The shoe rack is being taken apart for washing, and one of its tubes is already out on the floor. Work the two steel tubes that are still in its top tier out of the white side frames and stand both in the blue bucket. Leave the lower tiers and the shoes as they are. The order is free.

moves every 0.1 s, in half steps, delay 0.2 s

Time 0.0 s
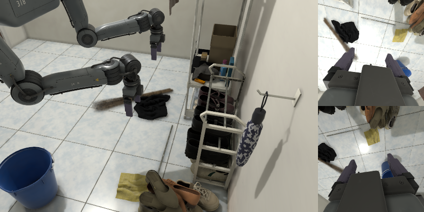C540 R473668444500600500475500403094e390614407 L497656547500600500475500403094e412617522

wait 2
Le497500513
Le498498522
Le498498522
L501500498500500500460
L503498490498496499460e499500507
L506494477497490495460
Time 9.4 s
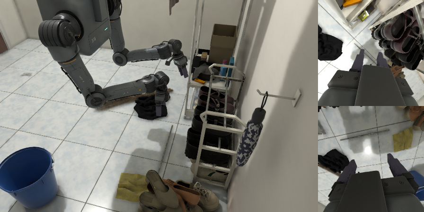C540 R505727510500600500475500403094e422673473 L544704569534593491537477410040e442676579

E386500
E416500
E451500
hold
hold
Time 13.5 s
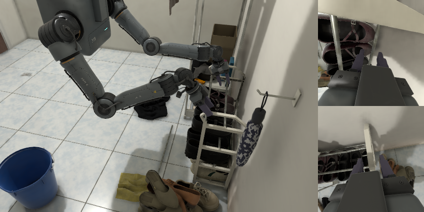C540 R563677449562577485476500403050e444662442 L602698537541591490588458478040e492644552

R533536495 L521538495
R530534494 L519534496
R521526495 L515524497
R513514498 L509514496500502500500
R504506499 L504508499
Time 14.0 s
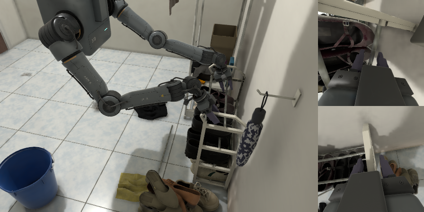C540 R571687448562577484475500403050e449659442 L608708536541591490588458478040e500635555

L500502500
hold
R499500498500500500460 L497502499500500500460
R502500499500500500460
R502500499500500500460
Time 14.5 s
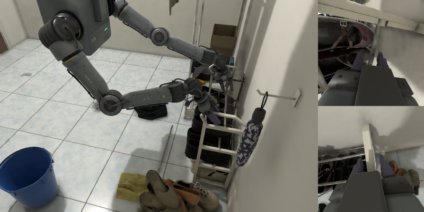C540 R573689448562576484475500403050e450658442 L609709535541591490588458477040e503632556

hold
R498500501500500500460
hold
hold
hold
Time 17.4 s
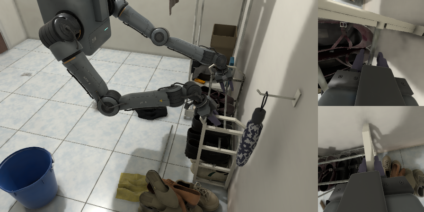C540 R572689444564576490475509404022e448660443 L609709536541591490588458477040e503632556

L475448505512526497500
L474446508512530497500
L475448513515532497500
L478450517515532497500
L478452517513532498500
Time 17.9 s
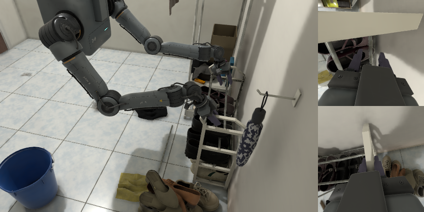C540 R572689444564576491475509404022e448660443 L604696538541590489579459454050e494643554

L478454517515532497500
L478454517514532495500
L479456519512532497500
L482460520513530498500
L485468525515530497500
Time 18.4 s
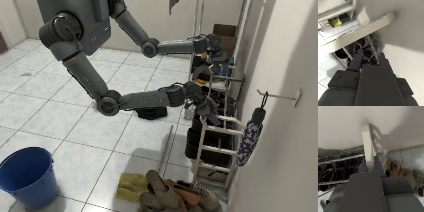C540 R572689444564576491475509404022e448660443 L598683544541590489559464427050e489651561

L488478528514532495500
L490484531514532495500
L493488532514530495500
L494492533514530493500
L494492533514532493500
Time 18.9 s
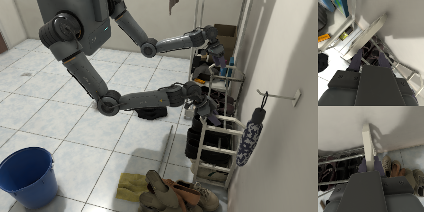C540 R572689444564576490475509404022e448660443 L595676551542590489535473410050e488655568

L495494532514532495500
L496498529514530495500
L502508520514530495500
L507524510513530498500
L514538500514530500500
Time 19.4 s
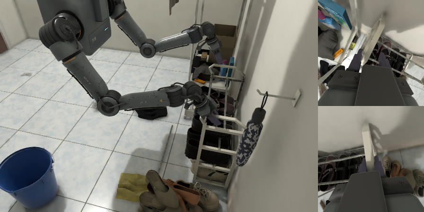C540 R572689444564576490475509404022e448660443 L594674562544589489502487401050e485657571

L518546495514528500500
L520550491512522499500
L518550490507514500500
L513538491503508501500
L508522494
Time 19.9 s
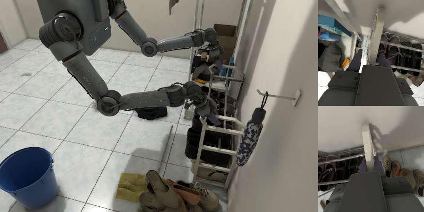C540 R572689444564576490475509404022e448660443 L599685562541590489477499403050e487656572

L504510495500500500500
hold
L498502497
L498502497500500500460
L498502497500500500460
L498502497500500500460
hold
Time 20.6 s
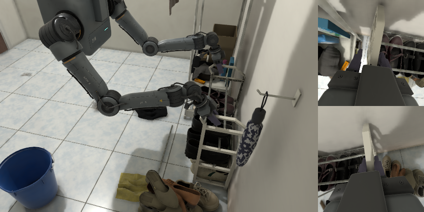C540 R572689444564576491475509404022e448660443 L601689562541591489475500403050e489655572

L498500497
L498500497500500500463
hold
hold
hold
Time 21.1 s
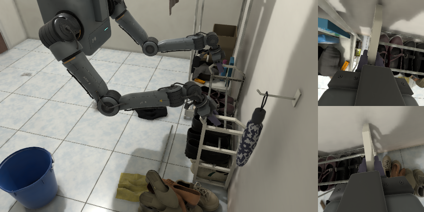C540 R572689444564576491475509404022e448660443 L601689561541591490475501403021e489655572

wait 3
R499502498500500500500 L498502501496500501500
R499500503498500501500 L501502504494500502500
R499500503498500501500 L500504507492500503500
R499500503497500502500 L500504507489500502500
R501500504496500501500 L501506509488500503500
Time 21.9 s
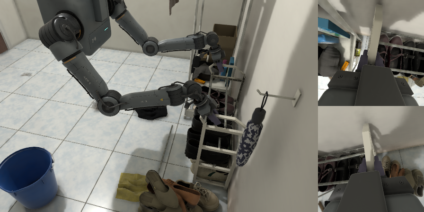C540 R572689445564576489475507403022e448660443 L601689562541591488475498403021e489654572

R499500506496500501500 L501506509488500503500
R499500506494500502500 L499508506488500503500
R501500504 L499508506488500503500
R499500503497500502500
hold
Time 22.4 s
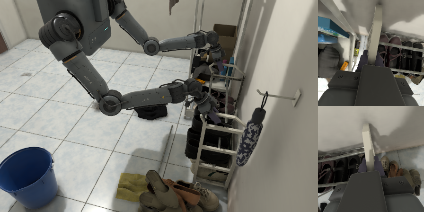C540 R573689447563576485475502403022e449659442 L601690564539590483475493404021e490653571

L498508501
hold
R499500498498500501529
hold
hold
hold
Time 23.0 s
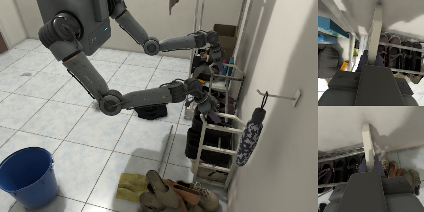C540 R573689447563576485475501403022e450658442 L602690565539590482475492404021e490653571

hold
hold
hold
hold
R497500502
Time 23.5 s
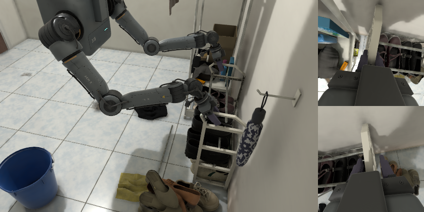C540 R573688447562577484475501403051e450658442 L601690564539590482475492404021e490653571

R491490504
R483478507502502499500
R472468509506508498500
R465460509511514498500
R465460509517520496500
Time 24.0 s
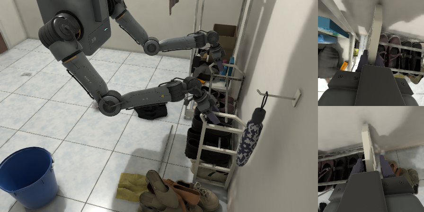C540 R571686448563576484474501403051e449659442 L602690564539590482475492404021e490653571

R471464510518524495490
R477472513520526494500
R482478517520528494500
R487488523521528495500
R495494528520528494500
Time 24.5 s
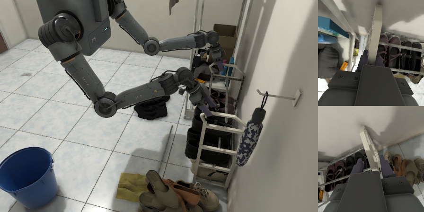C540 R562676450563576484457517411051e443663445 L602690564539590482475492404021e490653571

R497498531520528494500
R497498531520526494500
R498498533522526492500
R498500533522526492500
R498500533521528495500
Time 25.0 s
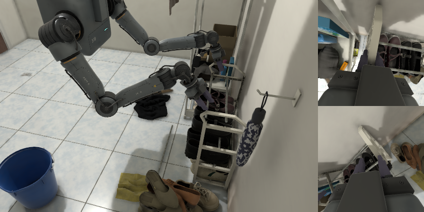C540 R560674457563576482437536431041e444663445 L602690564539590482475492404021e490653571

R497500531521528495500
R499504530520526494500
R496512529520526494500
R496520527520528494500
R498528526520528494500
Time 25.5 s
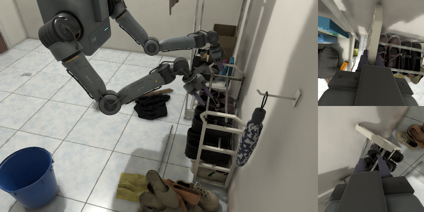C540 R560674465562576481426550456041e446662447 L602690564539590482475491404021e490653571

R496534527520526494500
R496536527520526494500
R497536524521526495500
R499536523520526494500
R504536517517522496500
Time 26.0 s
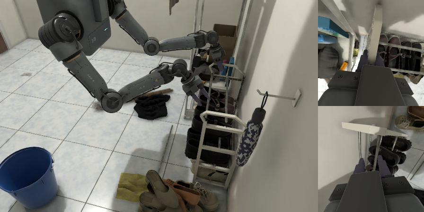C540 R559682472562576479422561490041e447662451 L602690564539590482475491404021e490653571

R511532509514518495500
R514524503508512497500e501502516
R510516500504504499500e502500506
Re498500504
R500502500
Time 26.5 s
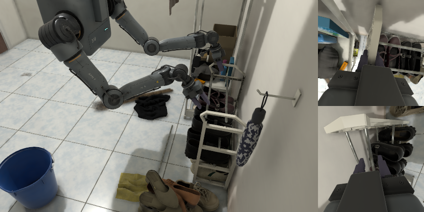C540 R561691476561576478425564514041e447664459 L602690564539590482475491404021e490653571

hold
hold
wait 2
R499500503
hold
hold
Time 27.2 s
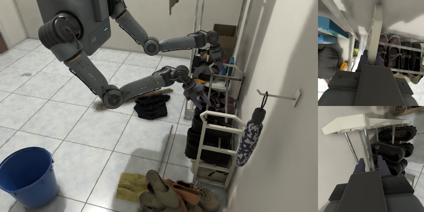C540 R562691475561577479425564515041e446664460 L602690564539590481475491404021e490653571

R507512500
R517524496500502500500
R527534494
R534540489497500499500
R526534492
R514520495500500500500
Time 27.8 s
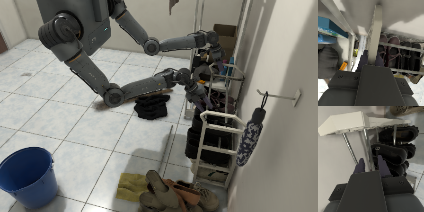C540 R566696474561577478425564515041e448663462 L602690564540590481475491404021e490653571

R506508501
hold
hold
R497502502500500500460
hold
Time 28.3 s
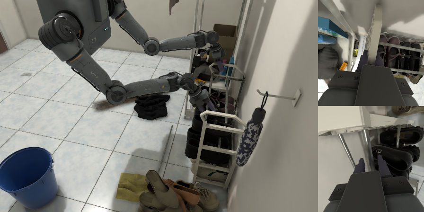C540 R570701473561576478425564515041e450661465 L602690564540590481475491404021e490653570

hold
hold
hold
L496510505
hold
R501500502
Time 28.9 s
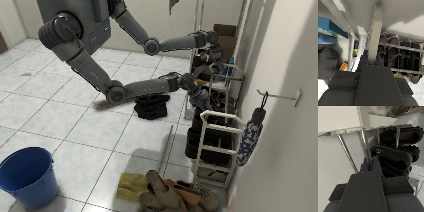C540 R570701473561576478425564515014e450661465 L602690564540590481475490404021e490653570

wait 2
R499494503
R501490504497500499500
R502488506497500499500
R501490504498500501500
R500492500498500501500
R499494496
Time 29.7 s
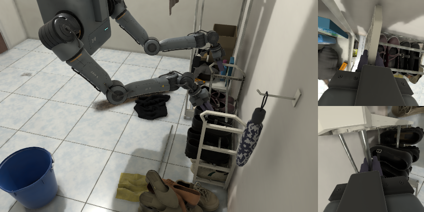C540 R570700473561576477425564514014e451661464 L602690565540590480475489404021e490653570

R498494489 L495510503
R496494483
R495498482
R493502490
L497510509
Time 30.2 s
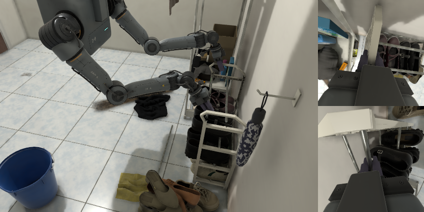C540 R570698471560576476424564513014e451661463 L602690564540590480475490404021e490653570

hold
hold
hold
R499500503
hold
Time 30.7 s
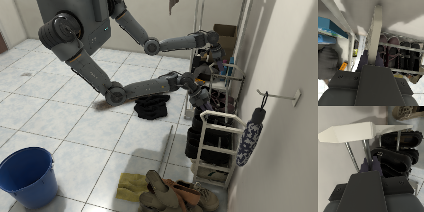C540 R569698469560576476424564513014e450661462 L602690564540590480475490404021e490653570

R496500505500496500500
R492502506500490500500
R486502512502484499500
R484502523502480499500
R481504540500480500500
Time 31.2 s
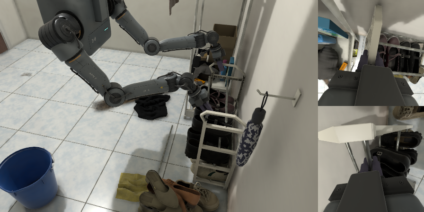C540 R568698470561576479424564509014e449662462 L602690564540590480475490404021e490653570

R476504550500482500500e478512500
R457502551501488502500e468518493
R435500542501492502500
R419502531497490499500
R412506524494486502500
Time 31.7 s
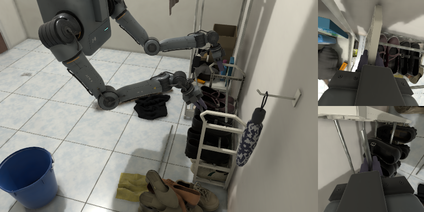C540 R560699480564576489423564497014e441667462 L602690564540590480475490404021e490653570

R413514518491478504500
R418518515488470503500
R420520514487466502500e428512462
R420520514487466502500
R420522514486466505500
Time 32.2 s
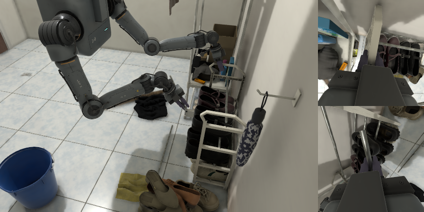C540 R537701485564577496425561476014e423673453 L602690564540590480475490404021e490653570

R419522517486466505500
R419522517487466502500
R420522514487468502500
R419520512486468505500e447486459
R420520514486466505500
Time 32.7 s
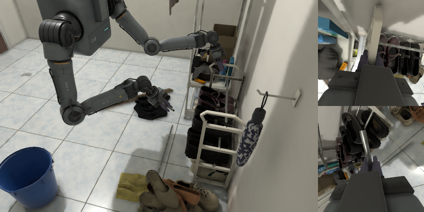C540 R514707488562578506437554444014e403674443 L602690564540590480475490404021e490653570

R418522515488466503500
R416522516488468503500
R418520515485466503500
R419520512485466503500e475472447
R416522509486468505500e477470448
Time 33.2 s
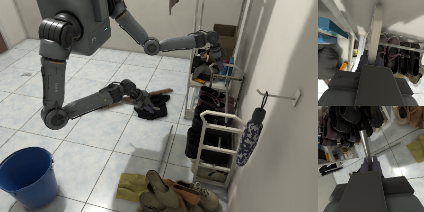C540 R492713491557581514457543420014e389669431 L602690564540590480475490404021e490653570

R416522504486468505500e474466452
R409520492487466506500e468456447
R406520477488466508500
R403520465488466508500
R402518460487466506500
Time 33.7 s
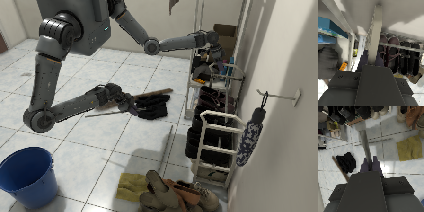C540 R471718491549585519482531407014e382659416 L602690565540590480475490404021e490653570

R401518459487466506500
R401520459488468508500
R401520459488468508500
R401520459488466508500
R405518461488468508500
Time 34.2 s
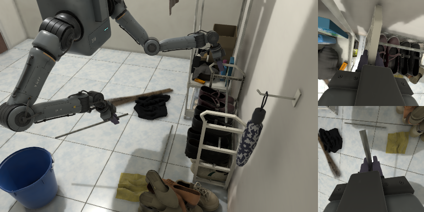C540 R441723478535591522515518403014e374640399 L602690564540590480475490404021e490653570

R414516462487470506500
R433512473489478505500
R458508485493488505500
R481504496498494504500
R494502502
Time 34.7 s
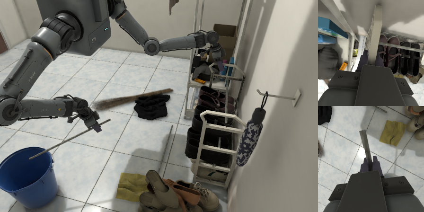C540 R419727468524595520539509408014e372624391 L602690564540590480475490404021e490653570

R498502504500500500500
hold
R498500504
R497500502
R487502499502500496500
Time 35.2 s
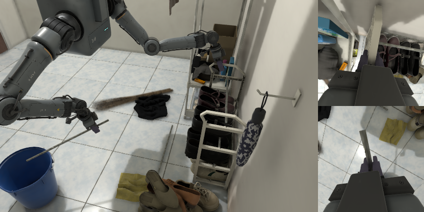C540 R418728467523595520541509409014e372623390 L602690564540590480475490404021e490653570

R471504493505498489500
R445506484509498482500
R424506477512496475500
R413506472513496469500
R409506470513496467500
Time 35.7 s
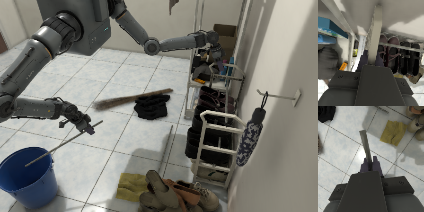C540 R409729464533591526543510410014e370618389 L602690564540590480475490404021e490653570

R411510473513496469500
R417518474512496472500
R426530478511496478500
R432540479509496482500
R436548481509498484500
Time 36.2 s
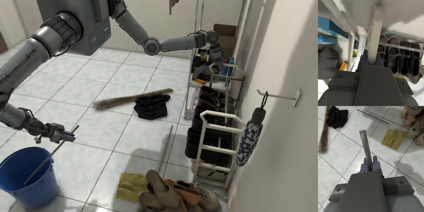C540 R386732455556574538549507413014e363616392 L602690564540590480475490404021e490653570

R438550480508498487500
R442550479506498488500
R449550482505498489500
R462546490503498493500
R475540495
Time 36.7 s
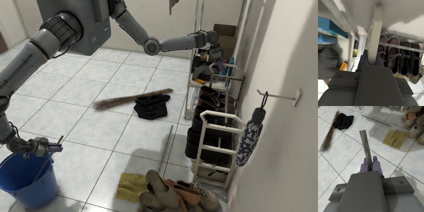C540 R369745448565562545553506415014e352628405 L602690564540590480475490404021e490653570

R489538498
R496534501
R497524502498498501500
R497516502
hold
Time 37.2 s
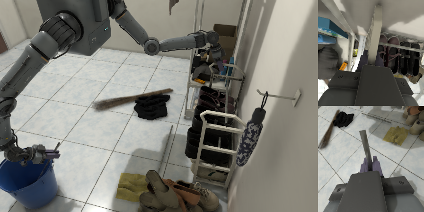C540 R365755447566560546553506416014e348639418 L602690564540590480475490404021e490653570

hold
hold
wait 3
R496502505
hold
R499500506502500499500
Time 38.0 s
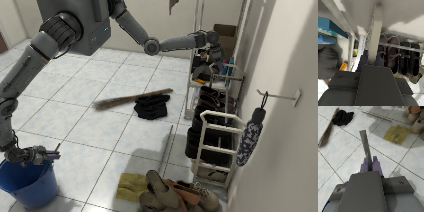C540 R365757447565561546554506416014e349641419 L602690564540590480475490404021e490653570

hold
hold
R498500504502500499526
hold
hold
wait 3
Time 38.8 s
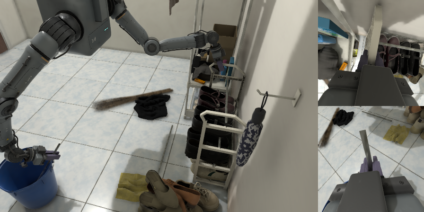C540 R364757447565561546554506416014e349641419 L602690564540590480475490404021e490653570

hold
hold
hold
R492494498
R484486494
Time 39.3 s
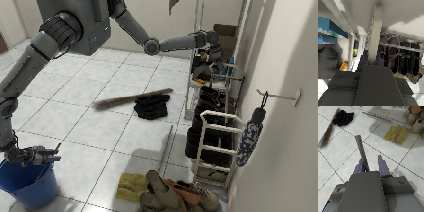C540 R364757447565560546554506416040e349641420 L602690564540590480475490404021e490653570

R473472485
R466458479e490472482
R473442485e496458466
R484430494e502446453
R493424500
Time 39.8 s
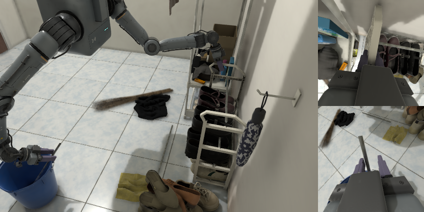C540 R359751443565560546554506416040e347637417 L602690564540590480475490404021e490653570

R501426504
R502442506
R501464504
R499484506
R497496507500500500500
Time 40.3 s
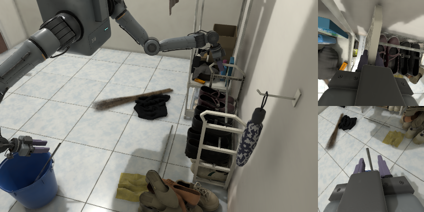C540 R358733442565561546554506416040e349622404 L602690564540590480475490404021e490653570

hold
hold
R513498505503504501500
R535494508506510501500
R563490515509516503500
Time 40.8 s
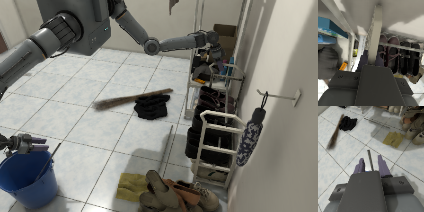C540 R358729443565560546554506416040e350620403 L602690564540590480475490404021e490653570

R587488520512520504500
R600486521515524504500
R602484522516526506500
R603484524516526506500
R605484522516526506500
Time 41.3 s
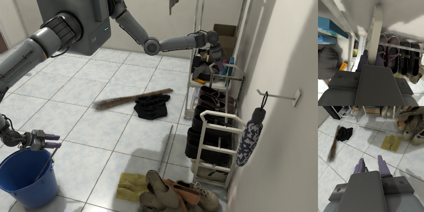C540 R377727446570558540539516409040e355617397 L602690564540590480475490404021e490653570

R604484521517526503500
R604484521517526503500
R602484522516526506500
R602484522516526506500
R602484522515526504500
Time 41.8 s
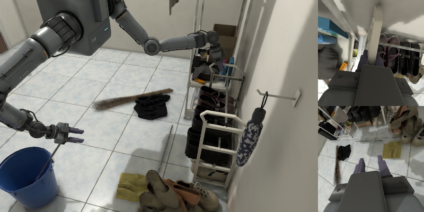C540 R407722451577556531514531406040e360617394 L602690564540590480475490404021e490653570

R602484522515526504500e511528505
R601484520516526506500
R602482522516526506500
R601478520515524504500
R601476520515524504500
